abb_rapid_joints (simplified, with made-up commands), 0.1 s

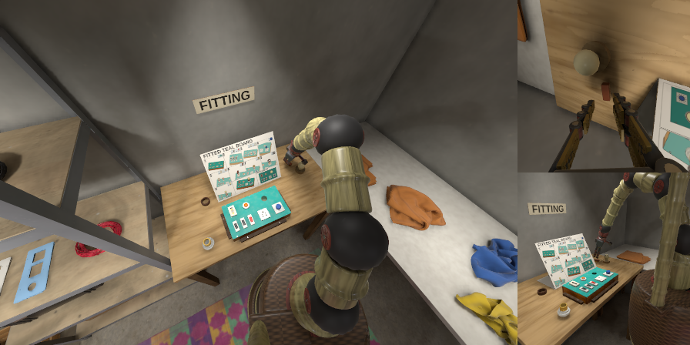R joints 6 27 36 79 2 11 -46, 761 -68 79, 45 -4 -89, -55 78 -31, 38. Torso joints 268. Base. Camera 49 185 915, 59 -5 -80, -8 -100 0
MoveAbsJ [5.5,26.9,35.6,79.5,2.4,11.0,-46.2], v10, fine, tool0;
g_MoveTo 38.4;
Set_torso [268.1];
Set_base [0.0,0.0,0.0];

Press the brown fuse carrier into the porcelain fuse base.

MoveAbsJ [5.6,33.2,30.5,73.0,0.7,25.3,-44.7], v300, fine, tool0;
g_MoveTo 38.7;
